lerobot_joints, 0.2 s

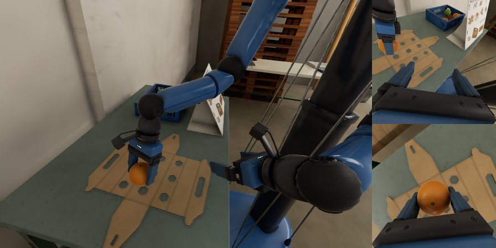R joints -17 23 62 5 -70 161, 599 -38 89, 22 15 -96, 57 -82 0, 70. L joints 11 -12 109 55 -99 92, 373 86 197, 7 -81 -58, -100 -9 0, 94. Torso joints 842. Base. Camera 622 340 521, -33 -77 -54, -93 35 7
{"right_j1.pos": -17.1, "right_j2.pos": 23.3, "right_j3.pos": 61.9, "right_j4.pos": 5.0, "right_j5.pos": -70.5, "right_j6.pos": 161.3, "right_grip.pos": 74, "left_j1.pos": 10.6, "left_j2.pos": -11.9, "left_j3.pos": 109.1, "left_j4.pos": 55.3, "left_j5.pos": -98.6, "left_j6.pos": 92.5, "left_grip.pos": 100, "t1.pos": 841.6, "forward.pos": 0.0, "left.pos": 0.0, "turn_left.pos": 0.0}

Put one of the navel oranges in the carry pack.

{"right_j1.pos": -17.0, "right_j2.pos": 23.5, "right_j3.pos": 61.7, "right_j4.pos": 5.0, "right_j5.pos": -70.8, "right_j6.pos": 161.3, "right_grip.pos": 69, "left_j1.pos": 10.7, "left_j2.pos": -11.9, "left_j3.pos": 109.1, "left_j4.pos": 55.3, "left_j5.pos": -98.6, "left_j6.pos": 92.4, "left_grip.pos": 100, "t1.pos": 841.7, "forward.pos": 0.0, "left.pos": -0.1, "turn_left.pos": 0.0}
